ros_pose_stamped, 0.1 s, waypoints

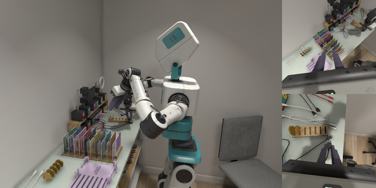R 410 -306 77, -2 -42 -91, -100 3 0, 18. L 408 213 370, 47 -33 -82, -57 -82 0, 30. Base. Camera 128 1218 767, 12 -95 -29, -99 -14 5
right_pose: {position: {x: 0.4096, y: -0.3059, z: 0.0769}, orientation: {x: 0.679, y: -0.702, z: 0.148, w: 0.156}}
right_gripper: {position: 0.0177}
left_pose: {position: {x: 0.4083, y: 0.2126, z: 0.3696}, orientation: {x: 0.910, y: -0.286, z: 0.287, w: 0.090}}
left_gripper: {position: 0.0301}
base: {forward: 0.0000, left: 0.0000, turn_left: 0.000}

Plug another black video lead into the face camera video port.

right_pose: {position: {x: 0.4196, y: -0.2980, z: 0.0857}, orientation: {x: 0.711, y: -0.673, z: 0.146, w: 0.142}}
right_gripper: {position: 0.0003}
left_pose: {position: {x: 0.4083, y: 0.2124, z: 0.3697}, orientation: {x: 0.910, y: -0.286, z: 0.287, w: 0.089}}
base: {forward: -0.0005, left: 0.0000, turn_left: 0.000}
